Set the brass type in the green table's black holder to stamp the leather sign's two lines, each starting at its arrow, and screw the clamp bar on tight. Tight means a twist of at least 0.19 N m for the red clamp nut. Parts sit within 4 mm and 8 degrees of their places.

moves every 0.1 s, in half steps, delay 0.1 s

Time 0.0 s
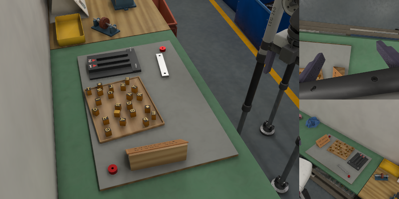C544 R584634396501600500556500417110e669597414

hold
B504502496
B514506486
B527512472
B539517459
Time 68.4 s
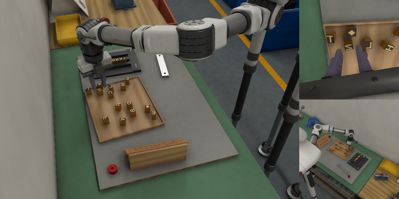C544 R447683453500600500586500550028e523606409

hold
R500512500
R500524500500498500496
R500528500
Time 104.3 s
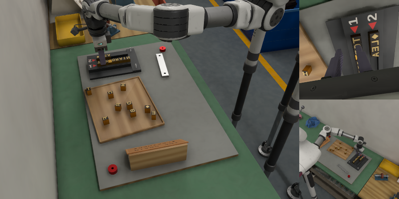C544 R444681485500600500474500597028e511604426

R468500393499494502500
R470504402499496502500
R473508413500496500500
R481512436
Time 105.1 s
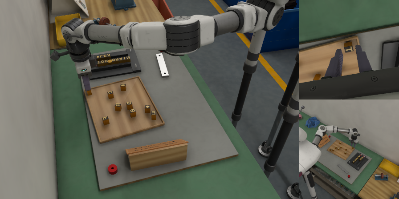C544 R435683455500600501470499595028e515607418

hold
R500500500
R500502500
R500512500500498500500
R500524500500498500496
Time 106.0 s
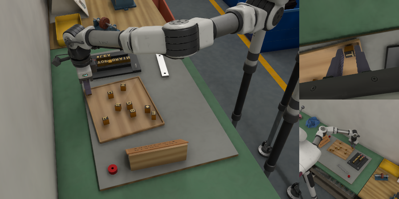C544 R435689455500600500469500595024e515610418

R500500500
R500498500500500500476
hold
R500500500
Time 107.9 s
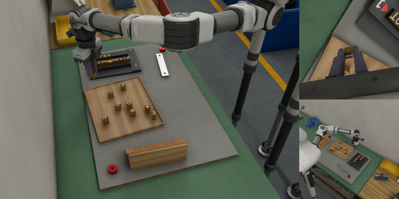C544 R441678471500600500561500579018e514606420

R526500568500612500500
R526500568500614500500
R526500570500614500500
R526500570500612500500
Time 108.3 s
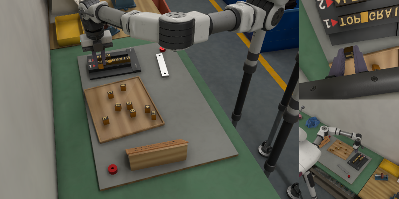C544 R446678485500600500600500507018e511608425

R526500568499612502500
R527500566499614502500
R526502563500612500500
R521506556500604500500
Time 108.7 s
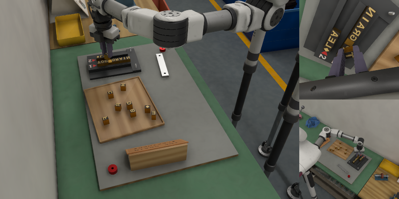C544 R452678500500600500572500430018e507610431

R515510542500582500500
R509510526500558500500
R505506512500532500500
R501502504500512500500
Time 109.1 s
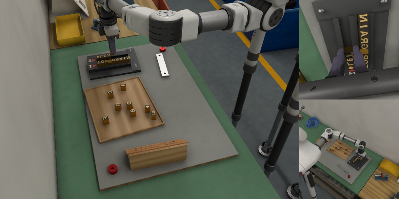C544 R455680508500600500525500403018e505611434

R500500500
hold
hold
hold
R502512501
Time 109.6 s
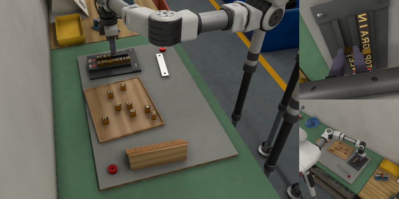C544 R455680508500600500523500403018e505611434

R502526501
R500532500
R498528499
R498520499
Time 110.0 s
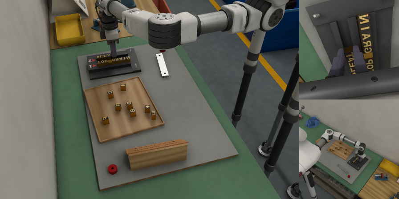C544 R455686508500600500523500403018e505614434

R496514499
hold
R500502500
hold
hold
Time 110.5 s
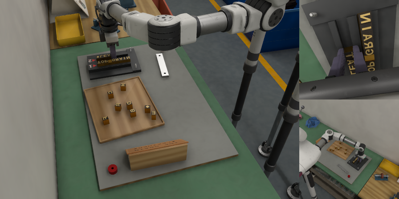C544 R455687508500600500523500403018e505615434

R500502500500500500510
hold
hold
hold
R500496500
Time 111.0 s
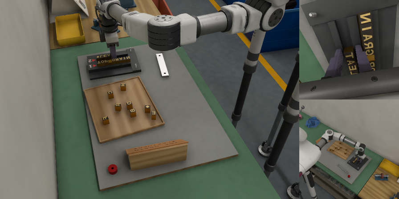C544 R455688508500600500523500403028e505615434

R500490500
R501482498
R501472498500498500500
R504470487500486500500
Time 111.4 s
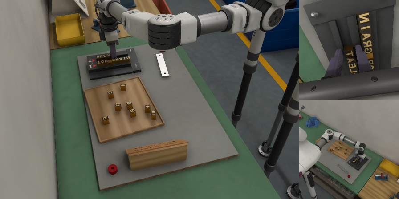C544 R455684508500600500523500403028e505613434

R509478467500468500500
R518490438500448500500
R525498412500430500500
R530500388501418498500
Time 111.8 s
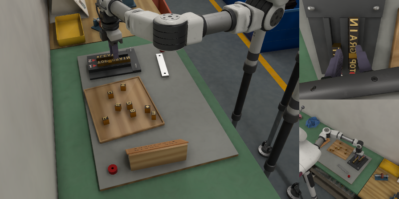C544 R458681496500600500556500417028e511610423

R533500378501414498500
R532502380500414500500
R532506388500416500500
R526510410501428498500
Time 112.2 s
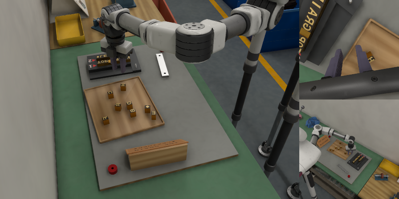C544 R465681470499600500594501467028e526607406

R518512437501446498500
R508510465500466500500
R502504484500484500500
hold
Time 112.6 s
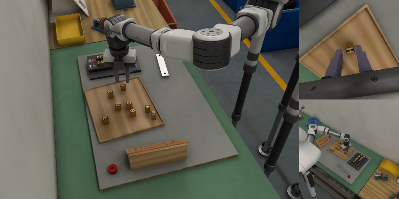C544 R468683461500600500600500495028e533607401

R500500500
hold
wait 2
R500512500
R500524500500500500496
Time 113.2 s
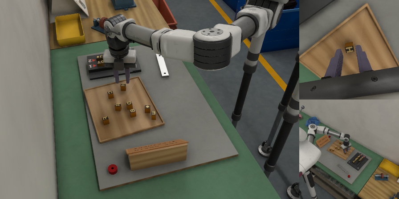C544 R468683461500600500600500495028e533608401

R500528500
R500524500
R500514500
hold
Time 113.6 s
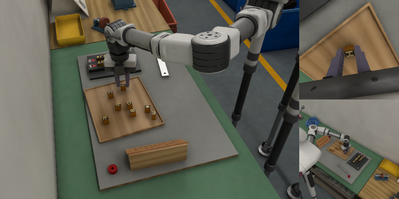C544 R468689461500600500600500495024e532610401

hold
R500500500500500500476
hold
hold
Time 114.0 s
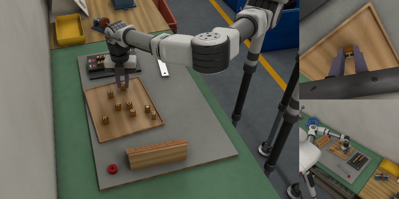C544 R468689461500600500600500495019e532610401

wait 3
R500494500
R500484500
R500464500
R501452502500502500500
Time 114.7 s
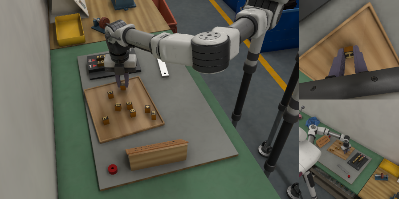C544 R468687461500600500600500495018e532608401

R499454512500512500500
R495466526500524500500
R490480549498542499500
R486492573498560499500
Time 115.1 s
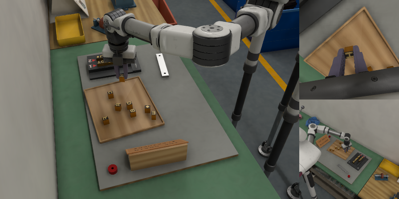C544 R467678465500600500598500482018e529605404

R484498593500570500500
R481500603500572500500
R482500607499572502500
R482502607501574502500
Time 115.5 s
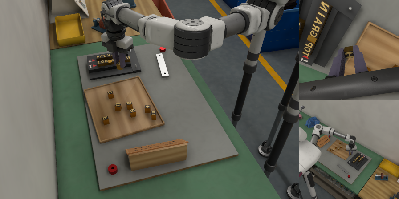C544 R463678485501600500577499436018e516607417

R482504599502572501500
R484506587500568500500
R488508565499554502500
R492508541499538502500
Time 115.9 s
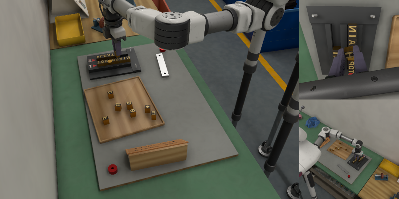C544 R460679505500600500535500406018e507610431

R496506520502520501500
hold
hold
R500498500500500500500
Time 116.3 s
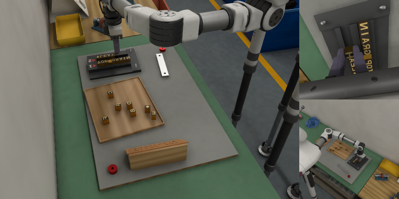C544 R459680509500600500522500403018e506611433

hold
hold
R500514500
R500528500
R500532500
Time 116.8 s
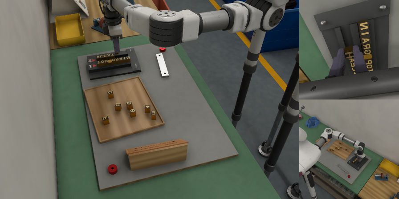C544 R459682509500600500522500403018e506612433

R500526500
R498520499
R496514499
hold
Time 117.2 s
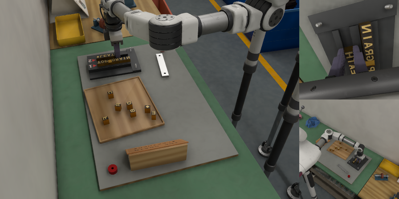C544 R459687509500600500522500403018e505615433

hold
hold
R500502500500500500510
R500502500500500500504
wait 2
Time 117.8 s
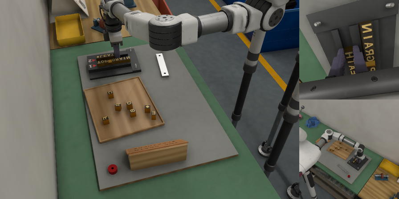C544 R458687509500600500522500403028e505615433

hold
hold
R500498500
R500492500
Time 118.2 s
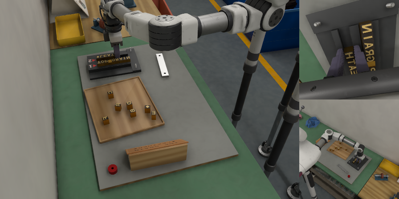C544 R458688509500600500522500403022e505615433

R501482498
R501470496500498500500
R506470487498484499500
R512480472500464500500
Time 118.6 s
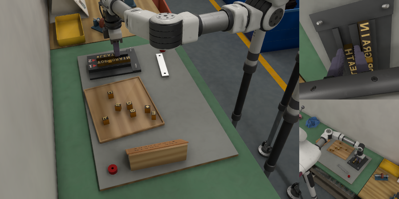C544 R459682508500600500527500404022e506612432

R522490450500442500500
R532496424501420498500
R541500406501408498500e554494420
R546502397501404498500
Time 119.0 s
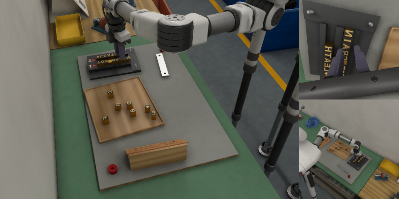C544 R465681493500600500573500432022e515609418

R547500393500404500500
R548500391500402500500
R548500391501402498500
R547502393501402498500
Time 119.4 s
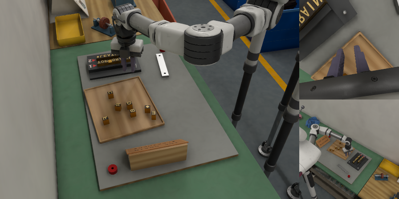C544 R476681470499600500600501497022e532606401

R545502392501402498500
R546500390501404498500
R548500391501404498500
R547500393499402498500
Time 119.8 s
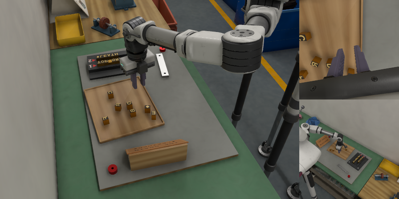C544 R486681446500600501577500564022e553603389

R546502397498404499500
R541506406500406500500
R535508422500420500500e571498485
R522510446501440498500e542506491
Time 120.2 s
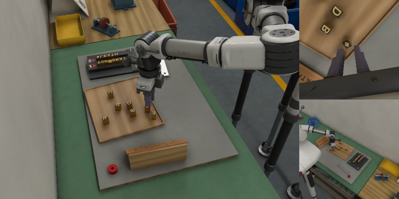C544 R495682427500600500520500598022e572600385

R513510470501462498500
R506506487500482500500
hold
hold
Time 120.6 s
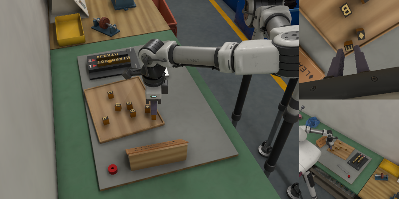C544 R497683422500600500502500600022e575601384

hold
R496506501
R492512500
R494518500
R498520501
